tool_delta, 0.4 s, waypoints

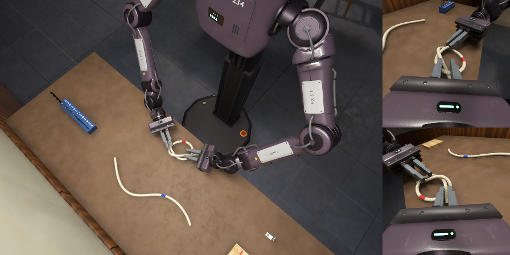R -92 1069 346, 35 33 -87, -94 13 -33, 8. L -8 1057 300, -85 42 32, 35 0 94, 19. Base. Camera 1943, 1 93 37, 100 -1 0

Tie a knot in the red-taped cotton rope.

R494499500500498500492 L510499484499492501500 B500500500
